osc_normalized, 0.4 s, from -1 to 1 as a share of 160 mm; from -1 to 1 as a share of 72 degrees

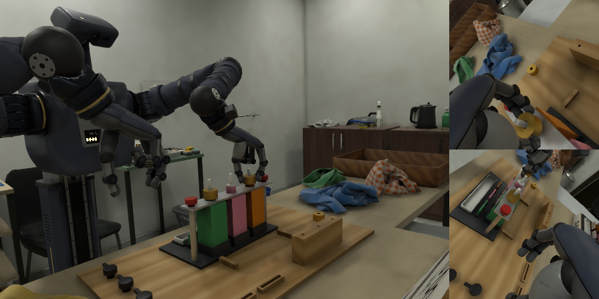R 567 -226 1028, 0 0 -100, 17 99 0, 50, tips 15 14 124, 23 79 126, 6 79 125, -10 41 66, -21 39 59. L 561 130 964, 0 0 -100, -48 -88 0, 28, tips 15 -24 125, 24 -65 126, 6 -68 125, -10 -40 66, -22 -39 60. Base. Camera 1003 -551 1153, -60 79 -14, 80 60 -5

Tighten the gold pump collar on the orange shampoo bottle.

[0.000, 0.000, 0.000, 0.000, 0.000, 0.000, -0.05, 0.000, 0.000, 0.000, 0.000, 0.000, 0.000, 0.000, 0.000, 0.000, 0.000, 0.000, 0.000, 0.000, 0.000, 0.000, 0.000, -0.001, -0.003, 0.002, 0.001, -0.362, 0.80, 0.012, -0.138, -0.050, -0.009, 0.059, -0.022, 0.000, 0.069, -0.026, 0.000, 0.000, -0.030, 0.009, 0.000, -0.027, 0.000, 0.000, 0.000]
